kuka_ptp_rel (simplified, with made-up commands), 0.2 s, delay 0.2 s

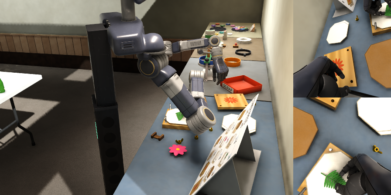R joints 42 46 -97 112 52 -92 99, 294 -21 907, -55 44 -71, 66 -29 -69, 9, tips 15 30 125, 15 64 126, 7 43 73, -10 40 65, -22 40 59. L joints 31 67 -65 60 79 -86 -62, 566 170 970, -2 21 -98, -9 97 21, 10, tips 15 -30 124, 15 -65 125, 7 -43 74, -10 -41 66, -21 -39 60. Torso joints 651. Base. Camera -193 -1294 1658, 20 88 -44, 97 -24 -5

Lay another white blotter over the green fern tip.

R: PTP_REL {A1 -1.41, A2 1.16, A3 2.62, A4 -1.16, A5 1.81, A6 -1.05, A7 -0.81}
R: GRIP(9.2)
L: PTP_REL {A1 0.03, A2 -0.01, A3 -0.01, A4 0.06, A5 -0.01, A6 0.00, A7 0.03}
L: GRIP(9.7)
